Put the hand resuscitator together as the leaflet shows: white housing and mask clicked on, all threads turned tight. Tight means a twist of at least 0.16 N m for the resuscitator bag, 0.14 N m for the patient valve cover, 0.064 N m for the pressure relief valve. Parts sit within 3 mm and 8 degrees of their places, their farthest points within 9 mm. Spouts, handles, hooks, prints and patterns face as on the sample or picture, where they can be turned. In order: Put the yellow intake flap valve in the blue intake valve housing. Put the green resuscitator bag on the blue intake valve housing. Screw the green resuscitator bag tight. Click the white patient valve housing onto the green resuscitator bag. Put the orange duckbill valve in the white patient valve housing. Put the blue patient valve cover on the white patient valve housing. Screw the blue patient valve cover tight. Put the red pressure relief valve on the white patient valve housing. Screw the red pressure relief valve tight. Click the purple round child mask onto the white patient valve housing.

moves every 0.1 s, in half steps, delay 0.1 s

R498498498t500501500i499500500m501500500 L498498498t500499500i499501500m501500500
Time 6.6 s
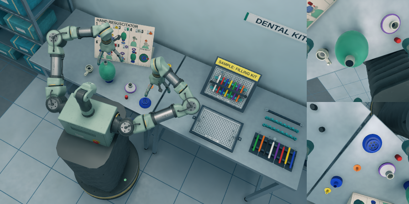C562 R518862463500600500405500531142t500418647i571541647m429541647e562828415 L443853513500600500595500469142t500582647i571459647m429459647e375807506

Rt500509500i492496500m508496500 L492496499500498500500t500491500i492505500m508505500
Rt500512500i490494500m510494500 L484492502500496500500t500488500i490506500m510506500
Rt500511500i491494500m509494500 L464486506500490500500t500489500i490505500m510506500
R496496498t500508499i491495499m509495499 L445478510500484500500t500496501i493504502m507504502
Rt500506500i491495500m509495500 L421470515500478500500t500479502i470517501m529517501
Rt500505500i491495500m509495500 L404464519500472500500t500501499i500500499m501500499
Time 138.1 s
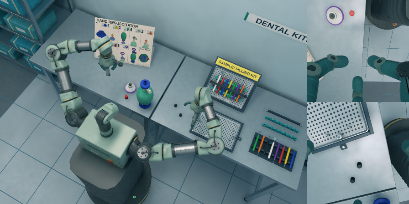C562 R578878428500600500403500476142t500418647i571541647m429541647e591835360 L447843479499600500511500401036t500526647i522487646m478487646e380804479

L541620491502404500500
L545632491502394498500
L547636489502388498500
L547636489500386498500
L545636489500386498500
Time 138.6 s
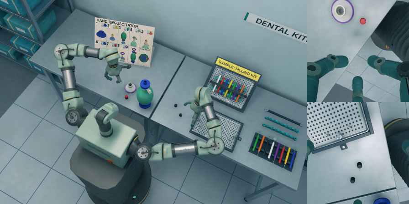C562 R578878428500600500403500476142t500418647i571541647m429541647e591835360 L455865478499600501565501424036t500526647i522487646m478487646e387816489

L545636489500386498500
L545636489500388498500
L543628489500394500500
L539614491500406500500
L529588493502426500500
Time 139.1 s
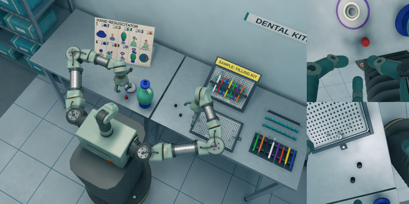C562 R578878428500600500403500476142t500418647i571541647m429541647e591835360 L464891476500600500599500488036t500526647i522487646m478487646e397834497

L519560494502446498500
L509534495
hold
L500504498500494500500
hold
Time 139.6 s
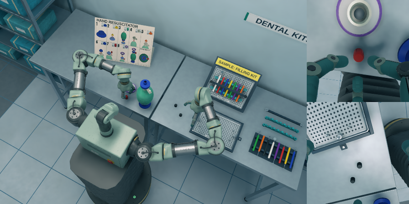C562 R578878428500600500403500476142t500418647i571541647m429541647e591835360 L469904475500600500597500523036t500526647i522487646m478487646e403844499

L498498500
hold
hold
L496506498
L496514498
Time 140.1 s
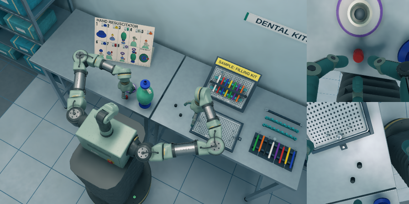C562 R578878428500600500403500476142t500418647i571541647m429541647e591835360 L469904475500600500597500524036t500526647i522487646m478487646e403844499

L496528498
L498538498
L498542498
L498538498
L498526498
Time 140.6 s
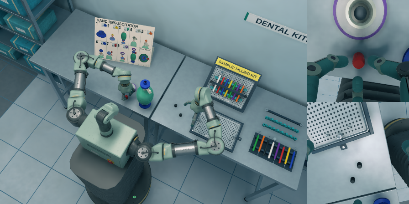C562 R578878428500600500403500476142t500418647i571541647m429541647e591835360 L469910475500600500597500524036t500526647i522487646m478487646e403847500

L498518500
hold
hold
hold
hold
hold
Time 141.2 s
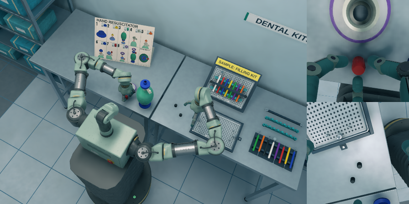C562 R578878428500600500403500476142t500418647i571541647m429541647e591835360 L469913475500600500597500524036t500526647i522487646m478487646e403850500

hold
L496498498
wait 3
Lt500496500i497502500m503502500
Lt500495500
Lt500495500i496503500m504502500
Lt500495500i496503500m504502500
Lt500495500i496502500m504502500
Lt500495500i496502500m504503500
